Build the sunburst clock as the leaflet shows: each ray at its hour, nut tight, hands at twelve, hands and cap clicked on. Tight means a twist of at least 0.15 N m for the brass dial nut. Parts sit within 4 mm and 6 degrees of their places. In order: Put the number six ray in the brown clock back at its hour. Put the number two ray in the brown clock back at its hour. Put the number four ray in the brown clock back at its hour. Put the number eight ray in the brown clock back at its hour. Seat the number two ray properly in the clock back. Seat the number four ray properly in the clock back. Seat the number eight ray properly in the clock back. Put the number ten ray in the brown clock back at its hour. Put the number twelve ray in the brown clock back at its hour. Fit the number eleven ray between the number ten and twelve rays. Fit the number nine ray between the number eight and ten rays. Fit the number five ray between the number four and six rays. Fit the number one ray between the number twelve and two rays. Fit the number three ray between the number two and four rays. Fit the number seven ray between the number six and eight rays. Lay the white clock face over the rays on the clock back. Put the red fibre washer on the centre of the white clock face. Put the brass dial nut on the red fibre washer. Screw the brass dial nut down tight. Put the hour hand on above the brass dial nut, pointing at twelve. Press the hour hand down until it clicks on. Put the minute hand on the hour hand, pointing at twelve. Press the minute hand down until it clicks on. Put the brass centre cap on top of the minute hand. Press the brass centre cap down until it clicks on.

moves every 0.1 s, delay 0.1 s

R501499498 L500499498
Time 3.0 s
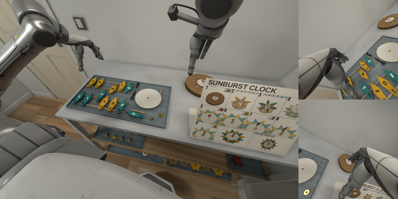C548 R542552345500600500544500590104t509490633i525612635m507613635r489613631e611506287 L430570374500600500457500410104t509510633i525388635m507387635r489387631e363565299 E526549

B501496503
B504486510
B507472518
B511460526
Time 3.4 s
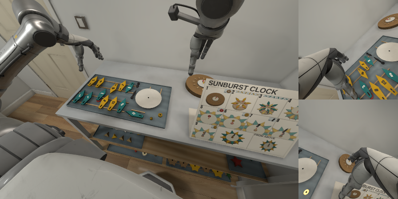C549 R542552345501600500544500590104t509490633i525612635m507613635r489613631e612506286 L430571374501600500457500410104t509510633i525388635m507387635r489387631e364565300 E526549

L506496497 B514451533
B515445538
B516442540
B516443539
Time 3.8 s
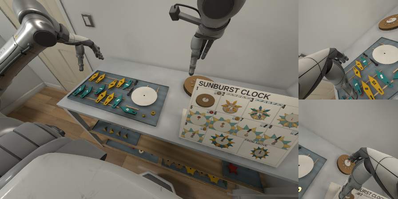C548 R542552345500600500544500590104t509490633i525612635m507613635r489613631e609507285 L430570374500600500456500410104t509510633i525388635m507387635r489387631e361564302 E526549

B515449535
B512457529
B509468522
B505481513
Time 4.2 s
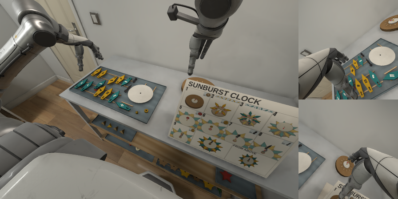C548 R541552345500600500543500590104t509490633i525612635m507613635r489613631e608506287 L429570374500600500457500410104t509510633i525388635m507387635r489387631e361565300 E526549

hold
hold
hold
hold
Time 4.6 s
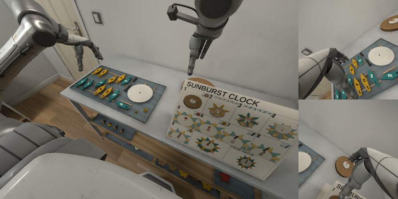C548 R541552345500600500543500590104t509490633i525612635m507613635r489613631e611506287 L429570374500600500457500410104t509510633i525388635m507387635r489387631e364565299 E526549

hold
hold
hold
hold
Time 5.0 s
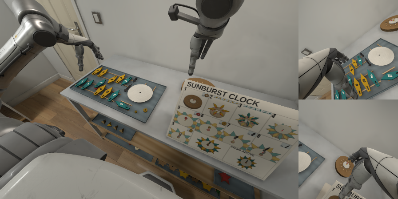C548 R542552345500600500544500590104t509490633i525612635m507613635r489613631e610506287 L430570374500600500456500410104t509510633i525388635m507387635r489387631e363565299 E526549

hold
Li499500500m500504500
Li497500500m499525496r499517501
Li494500500m499554477r499546491
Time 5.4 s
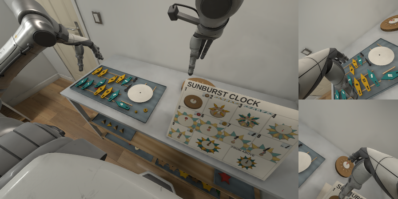C548 R542552345500600500544500590104t509490633i525612635m507613635r489613631e611506287 L430570374500600500457500410104t509510633i524387635m506391635r489388631e364565299 E526549

Li493500500m500555459r500565460
Lm501533455r501547443
Lm501512473r502519455
Lr501502480
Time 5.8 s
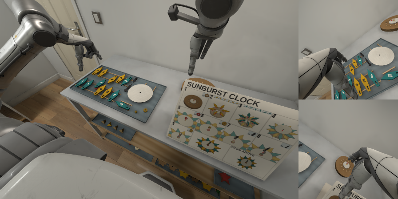C548 R542552345500600500544500590104t509490633i525612635m507613635r489613631e611506287 L430570374500600500457500410074t509510633i517389635m506451589r488457583e363565299 E526549

Lm500501494r500500494
Lt500497501i499501501r500500498
L499501504500496500500t501494501i499505501
L496505511500491500500t502491501i500508501
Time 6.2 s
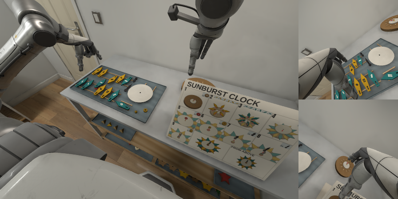C548 R542552345500600500544500590104t509490633i525612635m507613635r489613631e611506287 L430570374500600500457500410071t509509633i516390635m506453581r489457572e363565299 E526549

L491512523500484500500t502490500i500509500
L487518534501477500500t501491500i500510500
L485522539501473500500t502491498i500510497
L484524539501471501500t502491495i500510494
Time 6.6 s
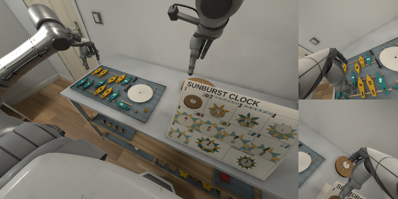C548 R542552345500600500544500590104t509490633i525612635m507613635r489613631e611506287 L425577386501600499484499401052t511496634i516403636m506453580r489457572e364562301 E526549

L485526537501470501500t502490492i500510491
L486527536502470501500t502491490i500509491
R501499498 L486528535502470501500t502490493i500509494e518510528
L485529535502470500500t501497496i501504497
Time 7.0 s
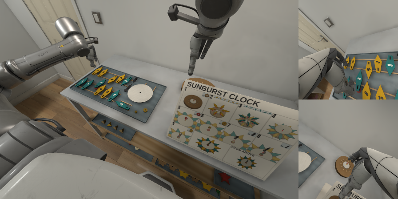C548 R542552345500600500544500590104t509490633i525612635m507613635r489613631e611506287 L418589403500600499528499404032t514483624i516417625m506453580r489457572e368557310 E526549

L485529537502470500500i500503500
L486529538501470501500t500501500i500501500
L487531539501470501500t500499500
L487534539501471501500t501496500
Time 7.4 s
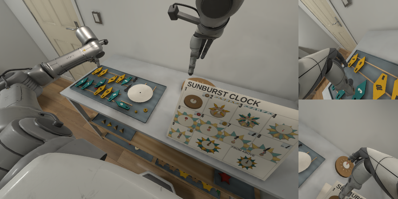C549 R542552345500600500544500590104t509490633i525612635m507613635r489613631e611506286 L411602420501600499567498426028t514481622i517421624m506453580r489457572e380567324 E526549

L488538534501475501500t500497500i501504499r500500499
L490541526502481502500t500501500i500501500
L494536515502488502500t500499500
L498526505i499498500
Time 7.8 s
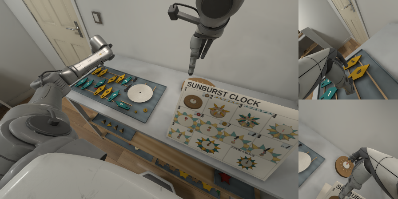C549 R542552344500600500544500590104t509490633i525612635m507613635r489613631e610506286 L406619434501600499588499452025t515479622i517423623m506453580r489457571e397577336 E526549

L500514500i500499500r500500501
hold
L501499499501499500500
hold
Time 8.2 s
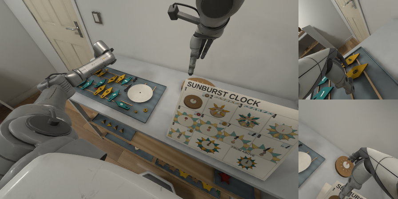C549 R542552344500600500543500590104t509490633i525612635m507613635r489613631e611506286 L406625435500600500589500455024t515477622i517422623m506453580r489457572e400581337 E526549

hold
L498499493
L494498485
L491498480e483498488
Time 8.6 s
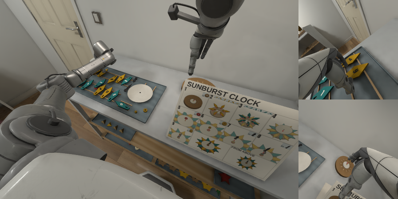C549 R542552344500600500544500590104t509490633i525612635m507613635r489613631e610506286 L405625433500600500589500455024t515477622i517422623m506453580r489457572e400581337 E526549

L490499478
L491503479
L493507482
L495512489
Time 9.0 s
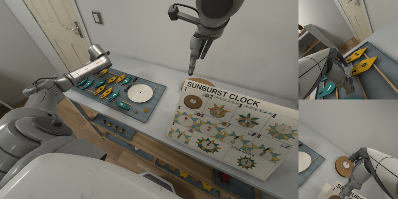C549 R542552344500600500543500590104t509490633i525612635m507613635r489613631e611506286 L401626425500600501589500455024t515477622i517422623m506453580r489457572e391581330 E526549

L498516495
L500514498
L501509499
hold
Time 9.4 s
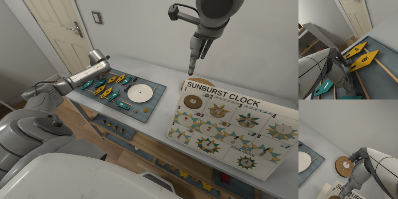C549 R542552345500600500544500590104t509490633i525612635m507613635r489613631e611506286 L400633423500600500589500455024t515477622i517422623m506453580r489457572e390584327 E526549

L501501498
hold
hold
L502495501i500499501
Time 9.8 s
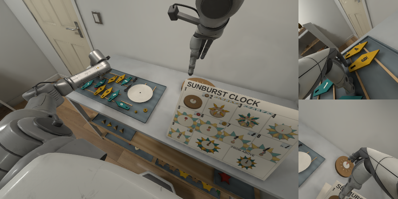C548 R542552345500600500544500590104t509490633i525612635m507613635r489613631e611506287 L400633423500600501589500455024t515477622i517422623m506453580r489457572e390584327 E526549

L504489504
L507488511
L510492517
L511496519i500501500
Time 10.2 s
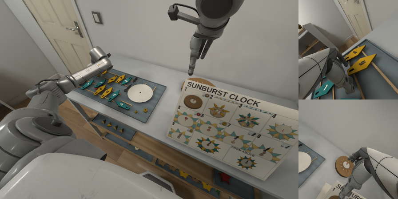C549 R542552345500600500544500590104t509490633i525612635m507613635r489613631e611506286 L402630427501600500589499455024t515477622i517421624m506453580r489457572e392583330 E526549

L510499518
L508503512
L504504506
hold
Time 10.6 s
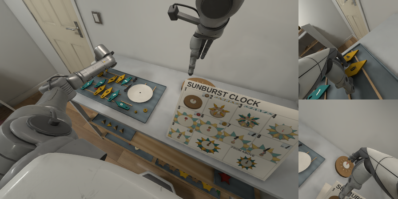C549 R542552344500600500544500590104t509490633i525612635m507613635r489613631e610506286 L406631434501600500589499455024t515477622i517422624m506453580r489457572e400583336 E526549

hold
hold
hold
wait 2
L501498498
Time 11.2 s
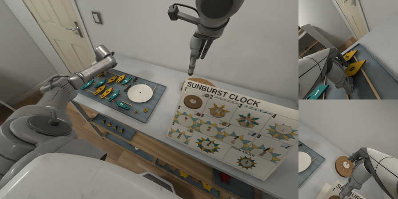C549 R542552344500600500544500590104t509490633i525612635m507613635r489613631e611506286 L406631435500600500589500455024t515477622i517422624m506453580r489457572e401584337 E526549

L501497498
hold
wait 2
Lt500497500i500503500
Lt501495500i501505500
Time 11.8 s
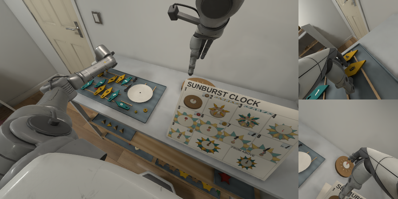C549 R542552344500600500544500590104t509490633i525612635m507613635r489613631e611506286 L406631434500600500589500455024t515477622i517422624m506453580r489457572e401584337 E526549

Li501505500
Lt501495500i501505500
Lt500499500i500501500
Lt500497499i500504498m500500499r500500498
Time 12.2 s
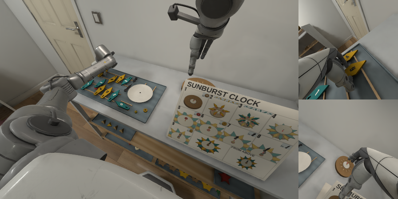C549 R542552344500600500544500590104t509490633i525612635m507613635r489613631e611506286 L406631434500600500589500455017t516473622i518427624m506453580r489457572e401584337 E526549

Lt500496499i500505498m500500496r500500497
Lt500496499r500500497
L501494498t500495499i501505499m500500497r500500497
L502484497500501500500t500495499m500500497r500500497e498492502
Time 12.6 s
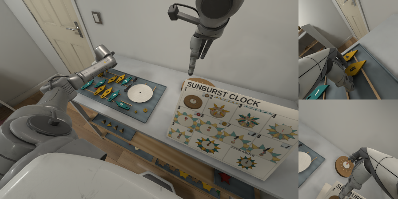C549 R542552344500600500544500590104t509490633i525612635m507613635r489613631e611506286 L406631434500600500589500455017t516473622i518428623m507453577r489457569e401584337 E526549

L511475494501506500500t500495499m500500497r500500497e492489500
L529470487501514500500t500495499m500500497r500500497
L545472481500522500500t500495499m500500497r500499497
L555479477500528499500
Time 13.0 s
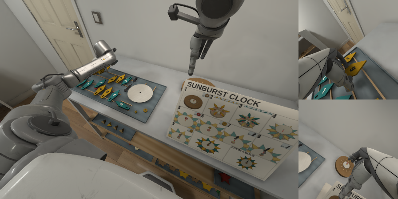C549 R542552344500600500543500590104t509490633i525612635m507613635r489613631e611506286 L415620431500600502582501442016t516473622i518428624m507453573r489457565e397580335 E526549

L559486476500530499500t500495499m500499497r500499498e491498493
L559491476500531499500e494498496
L559493477500532498500t500495499r500499499e497500498
L558494477499532498500e500501500
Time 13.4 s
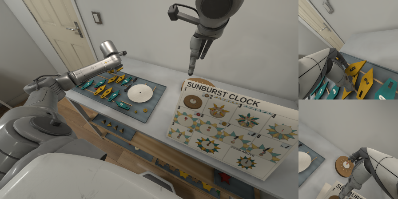C549 R542552345500600500544500590104t509490633i525612635m507613635r489613631e611506286 L440615422501600502548502412017t516472622i518428624m507452570r489455562e392579332 E526549

L557495477499531498500
L555495478499531498500
L554496478499532498500
L553496479500532498500
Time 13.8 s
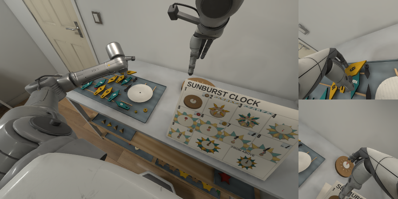C549 R542552345500600500544500590104t509490633i525612635m507613635r489613631e610506286 L464613413502600500504500400017t516472622i518428624m507452569r489455562e393579332 E526549

L553497479500531498500
L553498479499531498500
L552498480499532498500
L552498480499532498500
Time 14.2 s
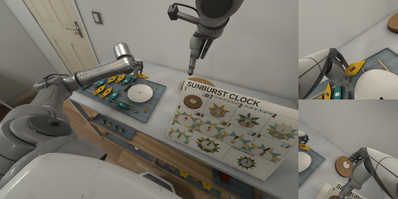C549 R542552345500600500544500590104t509490633i525612635m507613635r489613631e610506286 L486613404503600498458500409017t516472622i518428624m507452569r489455562e398580336 E526549

L552498479499532498500
L553498479499531498500
L554499479499531498500
L555499479499531498500
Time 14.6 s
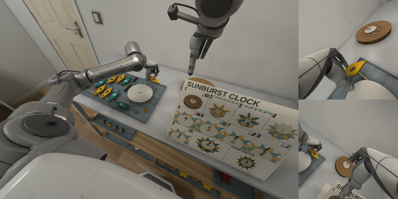C549 R542552345500600500544500590104t509490633i525612635m507613635r489613631e610506286 L509613395503600495421499438017t516472622i518428624m507452569r489455562e408580343 E526549

L555499479499531499500
L557499478499532499500
L558499477499532499500
L558499477499531499500
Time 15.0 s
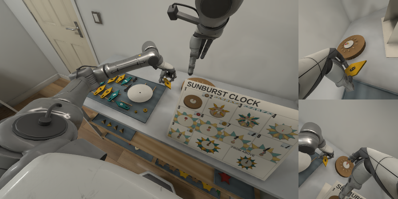C549 R541552344500600500544500590104t509490633i525612635m507613635r489613631e610506286 L532613387501600493402499482017t516472622i518428624m507452569r489455562e426579351 E526549

L559500476499531499500
L560502476499531500500
L559505477499530500500
L555509477499528500500
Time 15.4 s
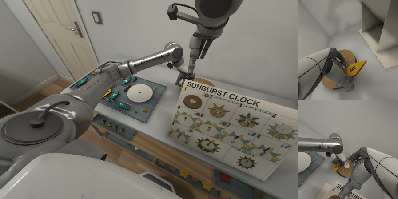C549 R541552344500600500544500590104t509490633i525612635m507613635r489613631e610506286 L558614377497600491404500529017t516472622i518428624m507452569r489455562e454577355 E526549

L544511481500522500500
L528513487500514500500
L513511493500507499500
L503505497501502499500
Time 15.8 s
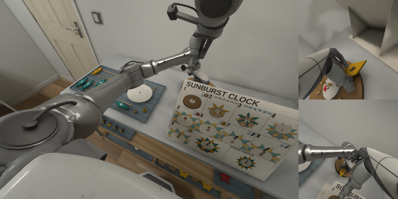C549 R541552344500600500544500590104t509490633i525612635m507613635r489613631e609506287 L574620370494599491417500555017t516472622i518428624m507452569r489455562e479574352 E526549

hold
hold
L500499499
L501501499500500501500
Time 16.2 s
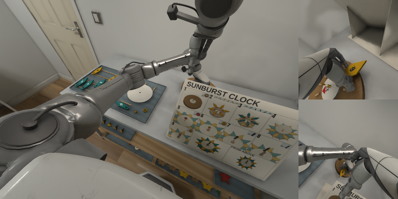C549 R541552344500600500543500590104t509490633i525612635m507613635r489613631e610506286 L575621370494599492417500556017t516472622i518428624m507452569r489455562e481575352 E526549

L501503500500501504500
L500505500500501505500
L500507499
L499509499
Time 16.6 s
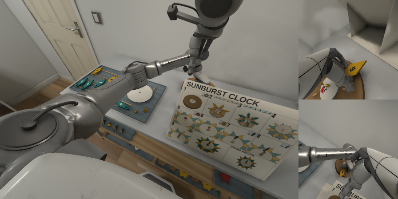C549 R541552344500600500544500590104t509490633i525612635m507613635r489613631e609506286 L575623371489599491418496556017t516472622i518428624m507452569r489455562e484574351 E526549

L499509498
L499507498
hold
hold
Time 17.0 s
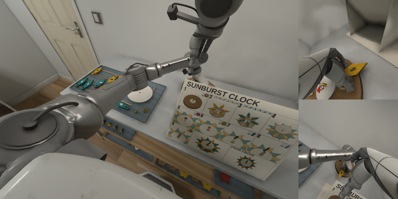C549 R541552344500600500544500590104t509490633i525612635m507613635r489613631e610506287 L575626371489599491418496556017t516472622i518428623m507452569r489455562e485575350 E526549

hold
L499501500
hold
L498501500
hold
L498501499
